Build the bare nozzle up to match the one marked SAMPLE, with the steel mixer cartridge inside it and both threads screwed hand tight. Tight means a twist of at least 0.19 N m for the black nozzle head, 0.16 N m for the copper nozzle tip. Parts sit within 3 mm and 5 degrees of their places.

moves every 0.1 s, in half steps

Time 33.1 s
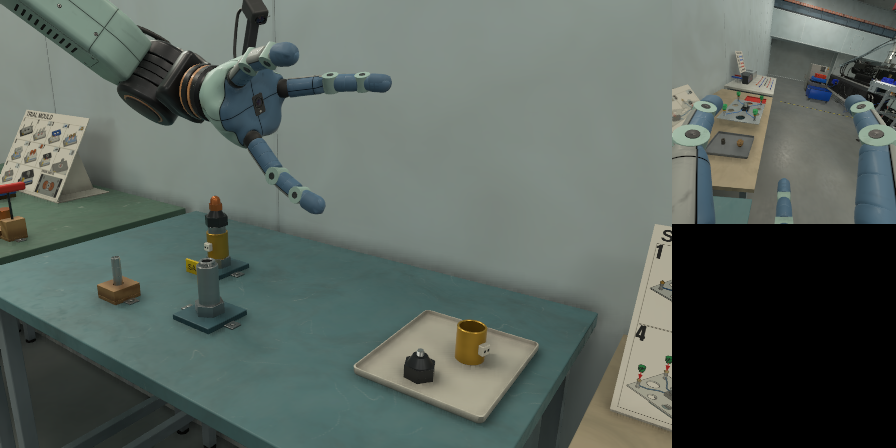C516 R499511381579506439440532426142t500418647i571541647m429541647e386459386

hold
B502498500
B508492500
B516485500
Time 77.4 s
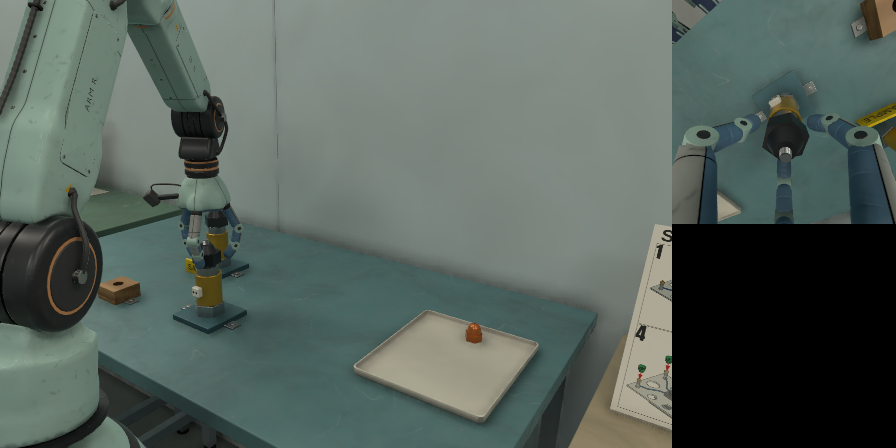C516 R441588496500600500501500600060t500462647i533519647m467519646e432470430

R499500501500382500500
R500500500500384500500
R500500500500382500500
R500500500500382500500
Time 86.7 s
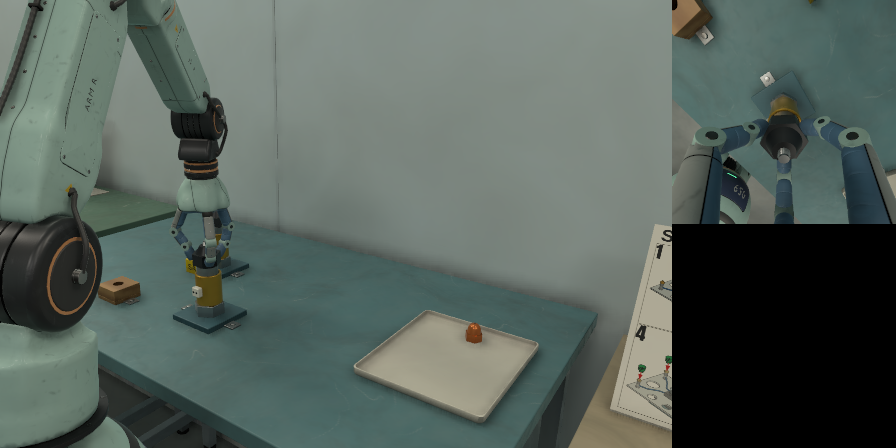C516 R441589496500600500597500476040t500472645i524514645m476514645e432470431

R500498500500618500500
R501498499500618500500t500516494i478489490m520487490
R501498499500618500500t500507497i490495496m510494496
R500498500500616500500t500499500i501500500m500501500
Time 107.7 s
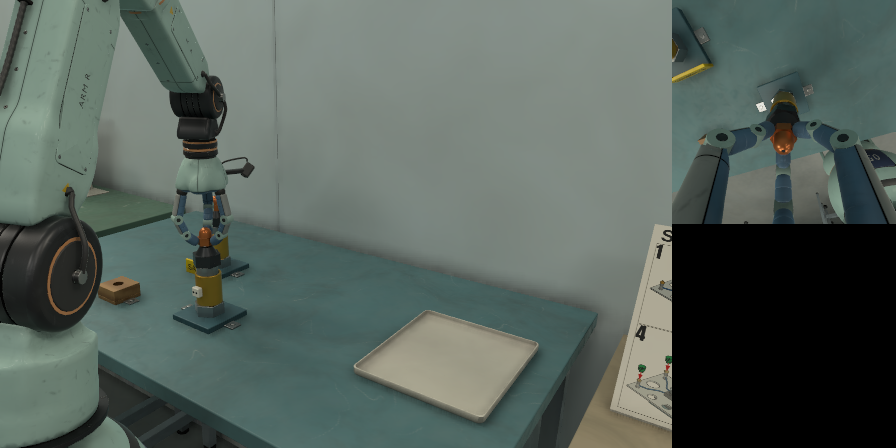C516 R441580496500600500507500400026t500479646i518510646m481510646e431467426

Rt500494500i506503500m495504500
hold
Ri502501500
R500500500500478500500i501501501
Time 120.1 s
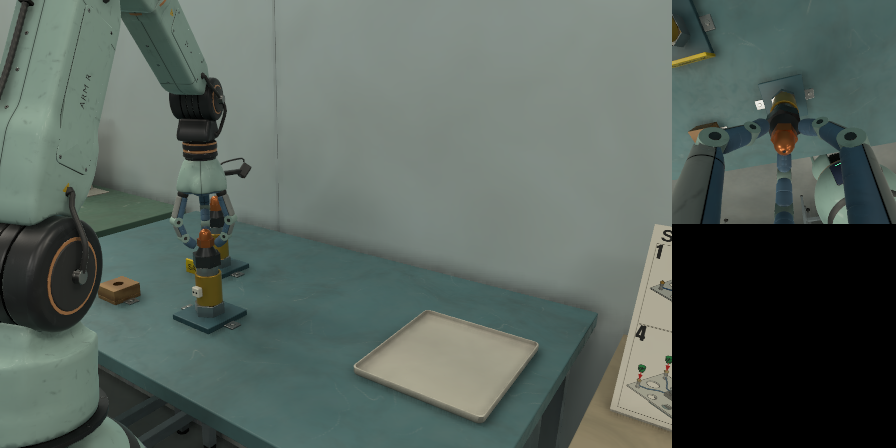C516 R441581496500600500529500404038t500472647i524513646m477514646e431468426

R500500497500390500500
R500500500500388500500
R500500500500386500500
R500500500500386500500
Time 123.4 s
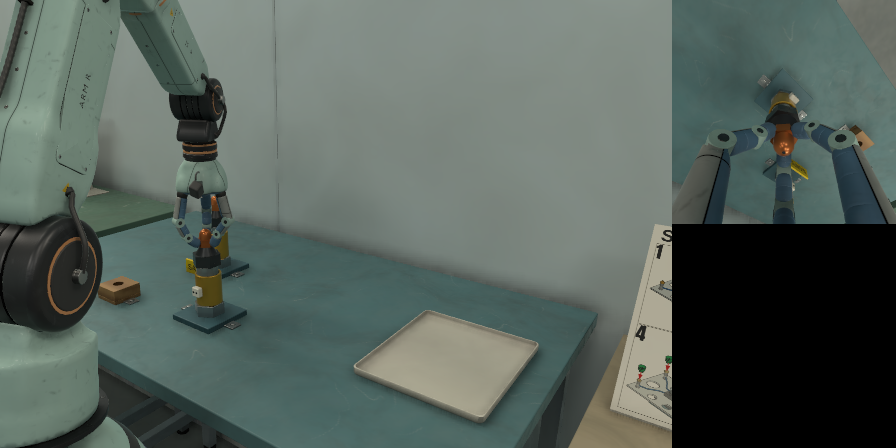C516 R441581496500600500408500539021t500481645i516509645m483509646e431467426

R501496499500540500500
R501496499500582500500
R501496499500604500500
R501496499500610500500
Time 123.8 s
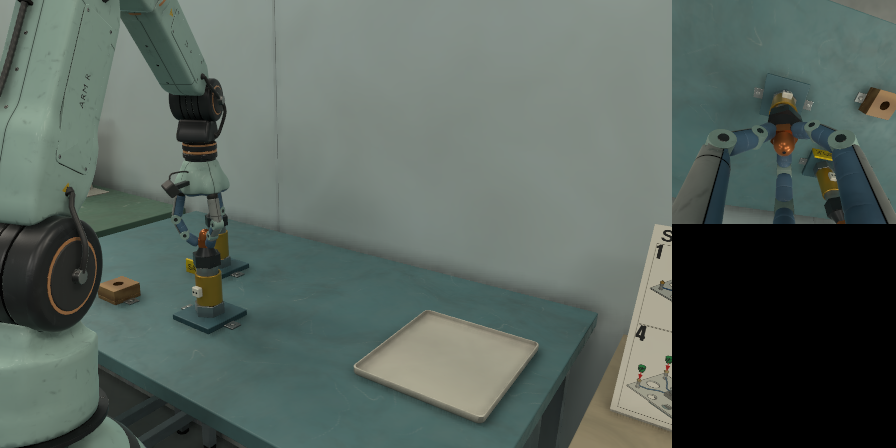C516 R441581496500600500445500584021t500482645i516509645m484510646e431467426

R501496499499610501500
R501496499499608501500
R501496499500608500500
R501496499500608500500
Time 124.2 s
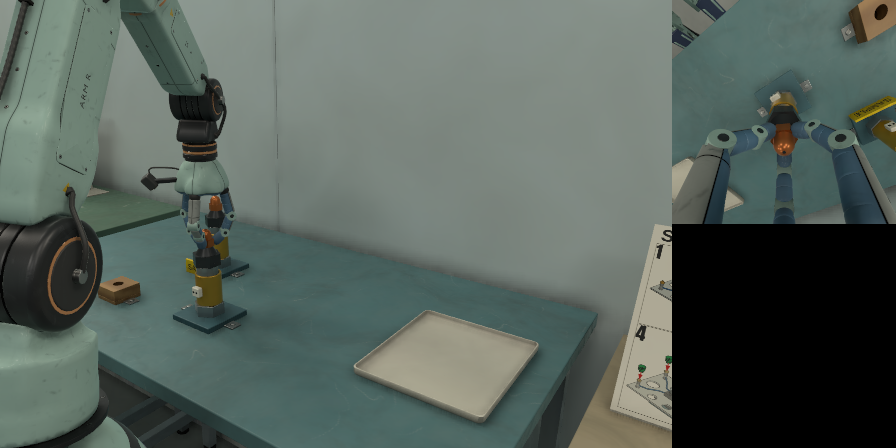C516 R441581496500600500522500597021t500482645i516508645m484510646e431467426

R501496499500610500500t500517491m524484483
R501496499499610501500
R501496499499608501500
R500496497500610500500
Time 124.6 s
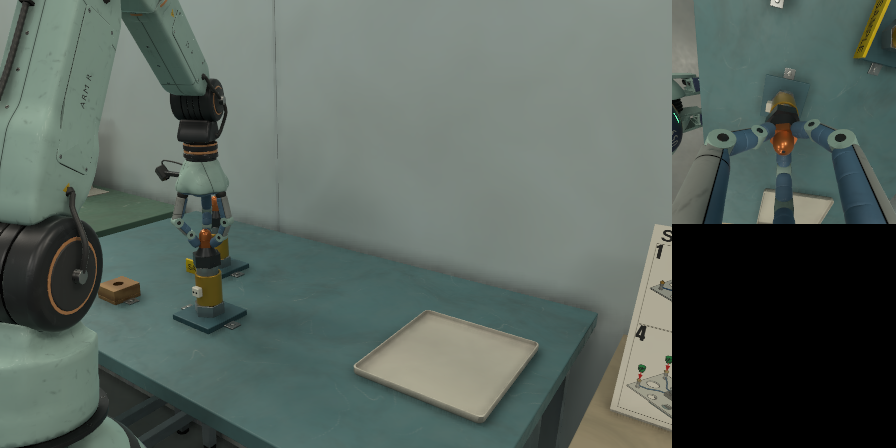C516 R441581496500600500586500551021t500481645i516508645m484509646e431468427

R500496497500610500500
R500496497500606500500
R500496497500590500500t500518491m523484484
R500496497500568500500
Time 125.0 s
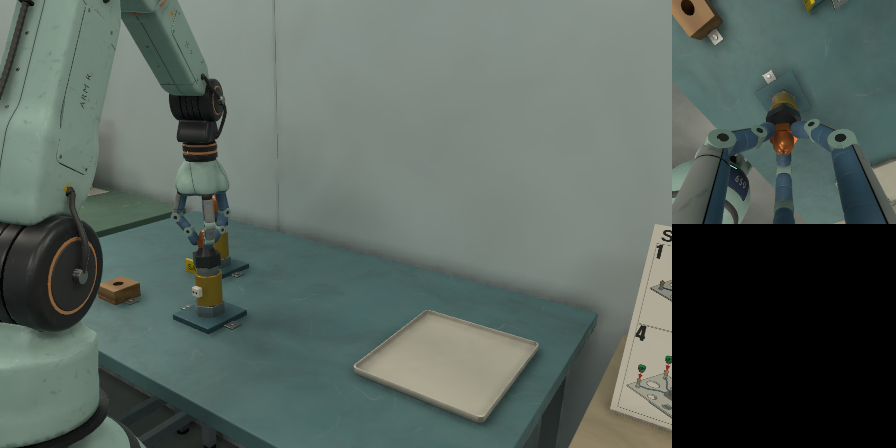C516 R441581496500600500599500483021t500481646i516508645m484509646e431468426

R500496497500558500500
R499496499500556500500
R499496499500556500500
R500496500501554501500i474489484m522483484
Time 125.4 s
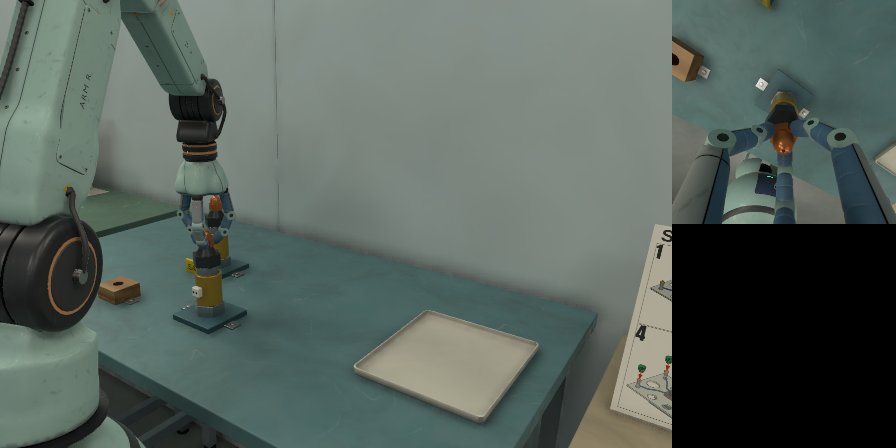C516 R441581496500600500583500445021t500481646i518506645m486510646e431468426

R500496500501556501500
R500496500500556500500i472491484m520481485
R501496501500556500500
R501496501500554500500i471493483m518479485
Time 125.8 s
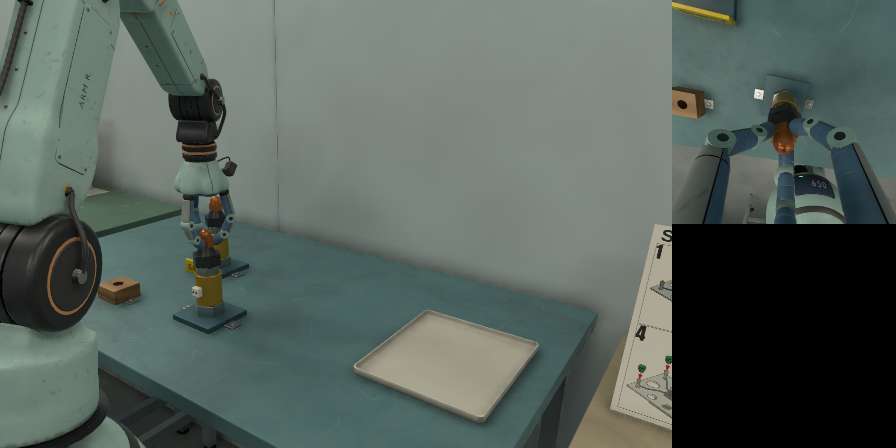C516 R441581496500600500555500416021t500480646i519504646m487512645e431467426

R501496501500554500500
R503496500500554500500i469496483m515476485
R501500499500496500500
Rt501519490i467500483m512471484
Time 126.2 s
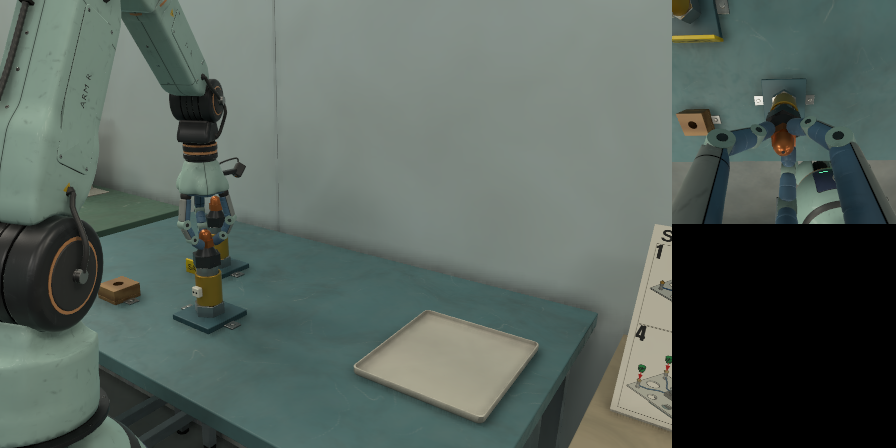C516 R441581496500600501543500410022t500479646i517503645m487513646e431467426

R497500497t501520490i470500485m515470483
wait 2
R499500499t501521490i471500485m516469482
hold
Rt501521489i471502485
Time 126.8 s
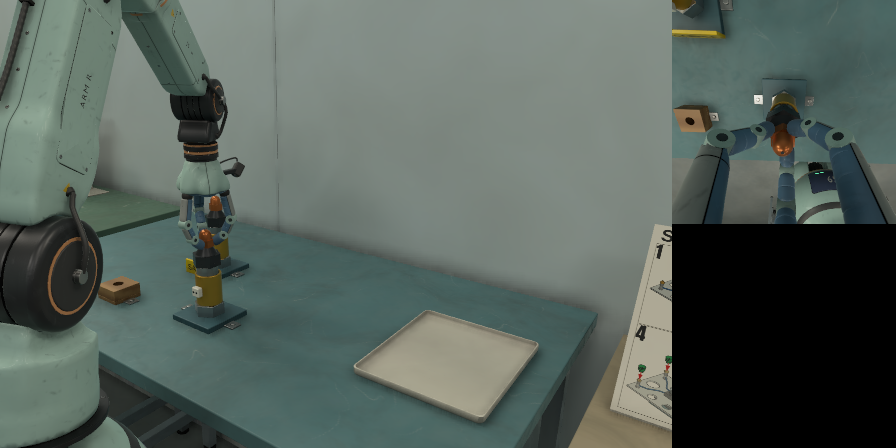C516 R441581496500600500544500410022t500479646i517503645m485513646e431468426

hold
R500500500t501521490i470502485
Rt501521490i470503485
Rt501520490m517469481
hold
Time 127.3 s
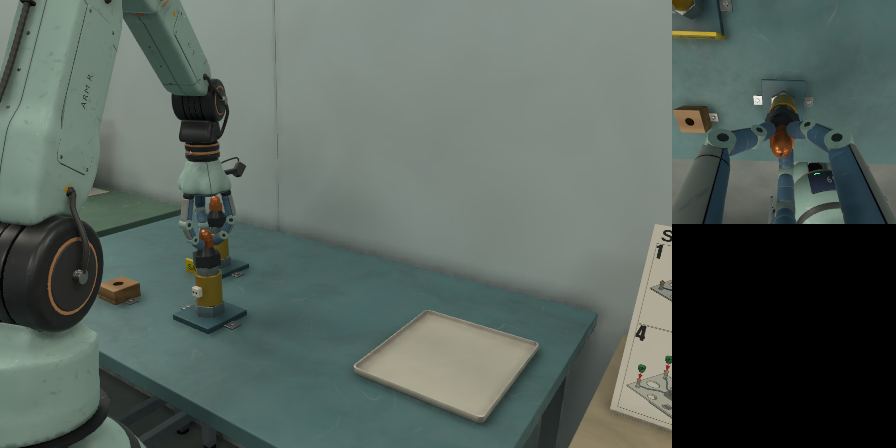C516 R442581496500600500544500410021t500480646i514504645m483513646e431468427

hold
Rt501511495i485498493m515483490
Rt500501500i499500500m502498500
Rt500498500i502501500m499501500
Rt500496500i503503500m496501500
Rt500494500i506506500m494501500
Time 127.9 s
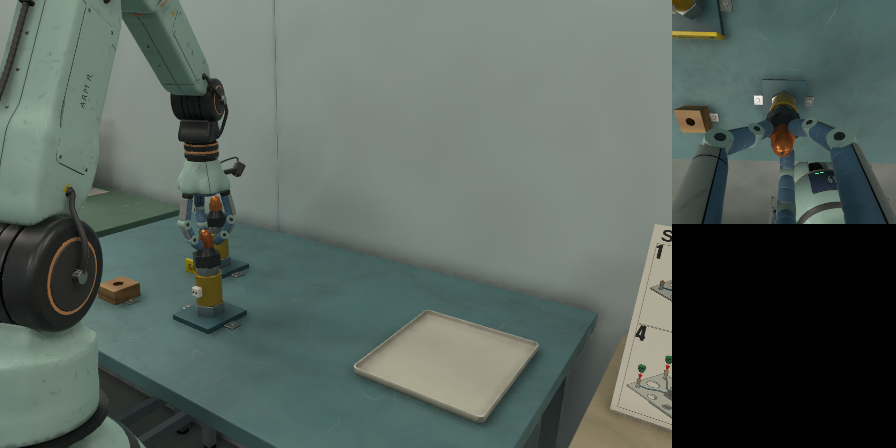C516 R442581496500600500543500410028t500477646i518505645m481515647e431468427

Rt500494500i507509501m493500500
R499500499t500497500i506509501m496499500
Ri503505501
R499494499t500495500i505504500m495502500
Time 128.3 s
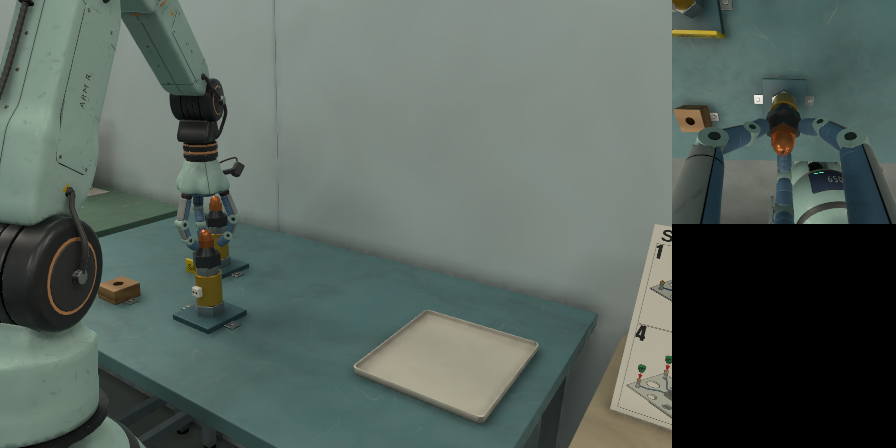C516 R441581496500600500544500410039t500472646i524514646m476514647e431468426

R497482497
R494464494
R494444489503500500500
R495432472507500499500
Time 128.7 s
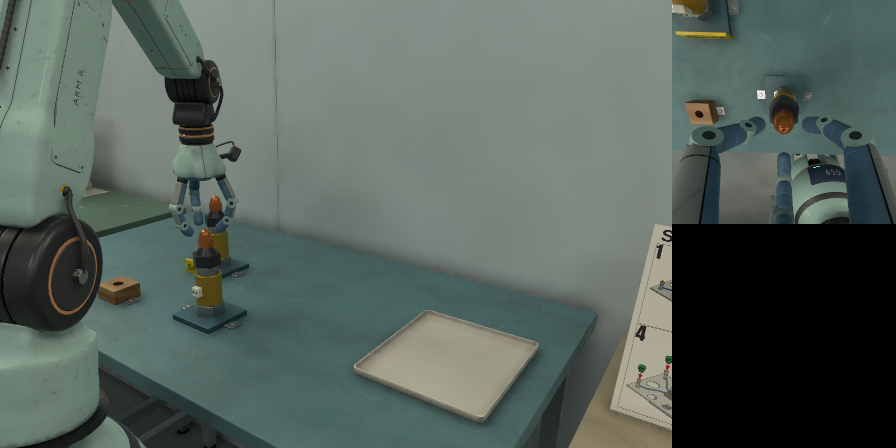C516 R440572494500600502544502410049t500467646i528516646m472517647e430465421

R491434445514500497500
R489446429521500496500
R489462432524500496500
R491476448523500497500
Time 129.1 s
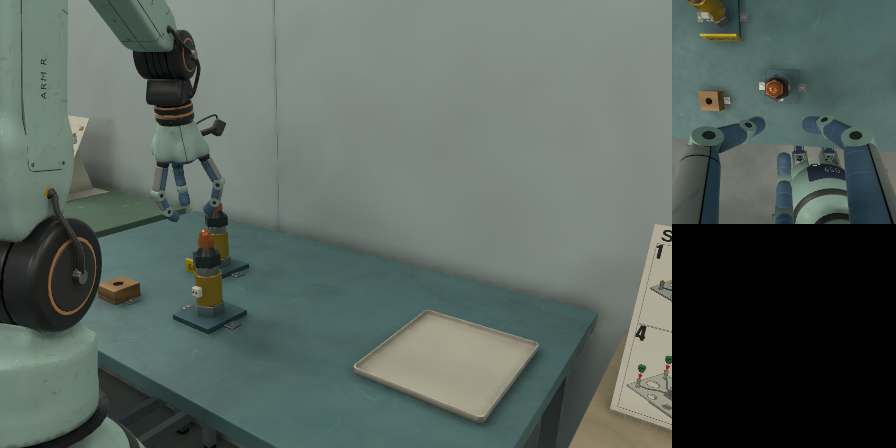C516 R438561481504598518544515411049t500467646i528516646m472517647e426459397

R495488466517500497500
R497494480511500497500
hold
R499500499
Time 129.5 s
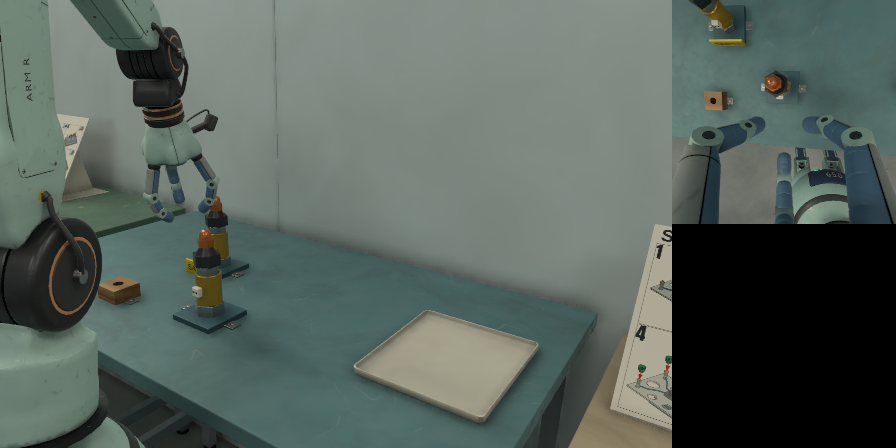C516 R437560477505597525544521413049t500467646i528516646m472517647e424458386

hold
hold
hold
hold
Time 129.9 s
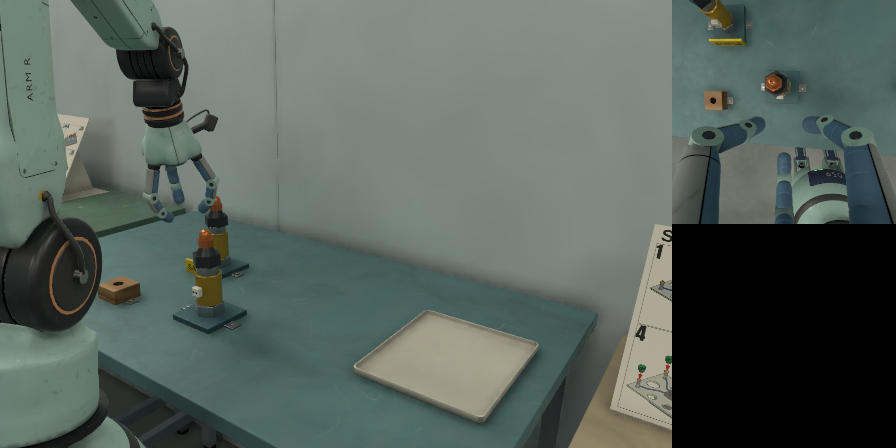C516 R437560477505597525544520413049t500467646i528516646m472517647e424458386

hold
hold
hold
hold
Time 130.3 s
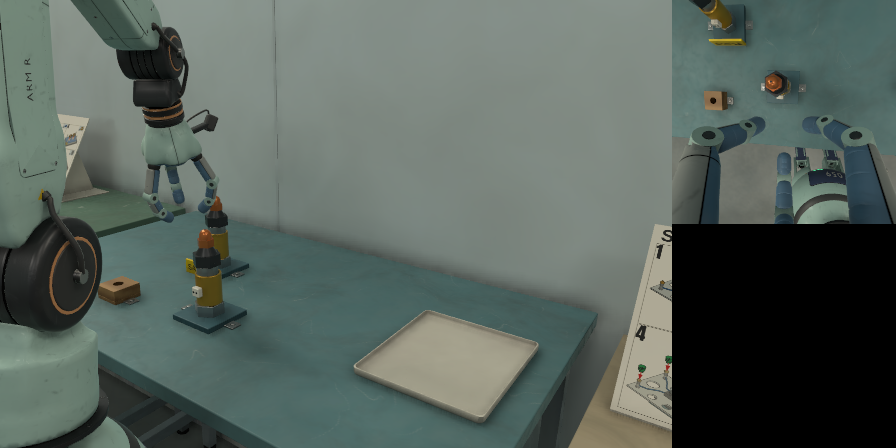C516 R437560477505597525544520413049t500467646i528516646m472517647e424458386

done
